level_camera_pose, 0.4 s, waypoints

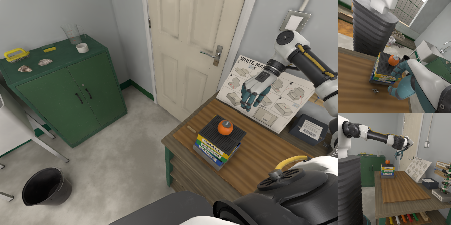R 331 446 420, 3 99 -12, -91 -3 -42, 30, tips 15 24 124, 23 70 126, 6 69 125, -10 40 66, -22 39 60. Base. Head -24 49. Camera 694, 0 76 65, 100 0 0
R583611355503599488409497458030t500500500i500500500m500500500r500500500l500500500 B500500500 E500500

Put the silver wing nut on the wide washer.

R584648354503599487409497458031
